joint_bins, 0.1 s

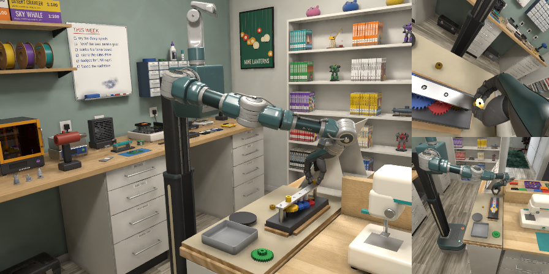R joints 73 -3 -85 25 105 -103 -133, 566 16 114, -1 0 -100, -95 31 1, 13, tips 16 35 123, 24 61 124, 6 63 125, -10 43 56, -22 42 51. Torso joints 840. Base. Camera 991 -1192 550, -60 78 -20, 80 60 -5

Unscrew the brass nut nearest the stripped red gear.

127 131 139 138 113 126 123 0 128 128 128 128 128 128 128 128 128 128 128 128 128 128 128 128 128 128 128
